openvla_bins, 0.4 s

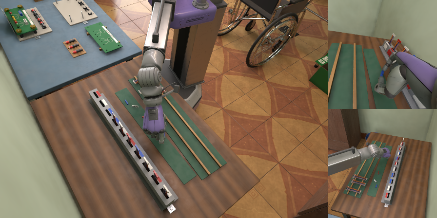R 0 101 840, 21 62 76, -8 78 -62, 4, tips 17 30 104, 18 65 105, 7 34 77, -8 30 69, -17 31 62. Base. Camera 1593, 7 -58 -81

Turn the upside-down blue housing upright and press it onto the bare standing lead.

128 124 121 130 78 153 1 128 128 128 128 128 128 128 128 128 128 128 128 128 128 128 128 128 128
